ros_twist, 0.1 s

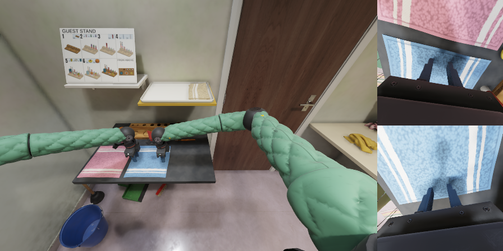R 697 73 23, 0 0 -100, 99 -13 0, 33. L 726 256 23, 0 0 -100, 99 -15 0, 33. Base. Head -9 37. Camera 151 -9 708, 78 -12 -61, -15 -99 0

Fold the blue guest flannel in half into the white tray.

right_twist: {linear: {x: 0.006, y: 0.000, z: -0.017}, angular: {x: 0.00, y: 0.00, z: 0.00}}
right_gripper: {position: 0.033}
left_twist: {linear: {x: -0.001, y: 0.000, z: -0.019}, angular: {x: 0.00, y: 0.00, z: 0.00}}
left_gripper: {position: 0.033}
cmd_vel: {linear: {x: 0.000, y: 0.000}, angular: {z: 0.00}}
head: {pan: 0.00, tilt: 0.00}
